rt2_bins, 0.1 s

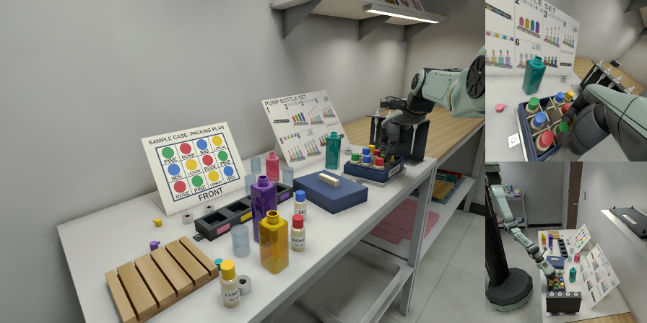R 692 -315 86, 4 13 -99, 90 -44 -2, 8, tips 19 36 148, 21 73 150, 8 53 76, -13 51 68. Base. Camera 22 320 378, 92 -21 -33, -25 -97 -7

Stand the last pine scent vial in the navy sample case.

0 128 128 128 128 128 128 255 127 124 129 128 132 128 128 128 128 128 128 128 128 128 128
